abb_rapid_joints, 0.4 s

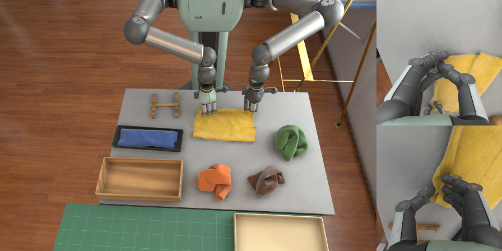R joints 103 12 -108 101 -71 6 160, 488 -5 799, 5 2 -100, 95 32 5, 13, tips 0 -18 145, 23 13 147, 0 13 147, -23 14 146. L joints 113 38 -120 114 -69 9 -17, 490 200 817, 2 1 -100, 100 0 2, 0, tips 0 4 143, 23 8 143, 0 -11 150, -23 3 143. Torso joints 608. Base. Camera 1269 -16 1870, -54 -6 -84, -5 100 -4
T_ROB_R: MoveAbsJ [102.6,11.9,-108.2,101.2,-71.2,6.1,160.4], vmax, fine, tool0;
T_ROB_R: g_MoveTo 13.4;
T_ROB_R: Set_thumb [0.0,-18.3,144.8];
T_ROB_R: Set_index [23.0,12.9,146.6];
T_ROB_R: Set_middle [0.0,12.8,146.6];
T_ROB_R: Set_ring [-23.0,14.5,146.4];
T_ROB_L: MoveAbsJ [112.8,38.1,-119.7,113.8,-69.2,8.7,-17.2], vmax, fine, tool0;
T_ROB_L: g_MoveTo 0.0;
T_ROB_L: Set_thumb [0.0,3.6,143.4];
T_ROB_L: Set_index [23.0,7.7,142.9];
T_ROB_L: Set_middle [0.0,-10.9,149.9];
T_ROB_L: Set_ring [-23.0,3.2,142.8];
Set_torso [608.1];
Set_base [0.0,0.0,0.0];

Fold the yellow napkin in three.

T_ROB_R: MoveAbsJ [102.4,11.4,-108.5,100.2,-71.5,6.6,159.9], vmax, fine, tool0;
T_ROB_R: g_MoveTo 0.1;
T_ROB_R: Set_thumb [0.0,-11.8,144.6];
T_ROB_R: Set_index [23.0,5.0,146.6];
T_ROB_R: Set_middle [0.0,5.1,146.7];
T_ROB_R: Set_ring [-23.0,7.1,146.4];
T_ROB_L: Set_thumb [0.0,-8.5,137.2];
T_ROB_L: Set_index [23.0,7.2,143.3];
T_ROB_L: Set_middle [0.0,6.1,142.8];
T_ROB_L: Set_ring [-23.0,3.9,143.1];
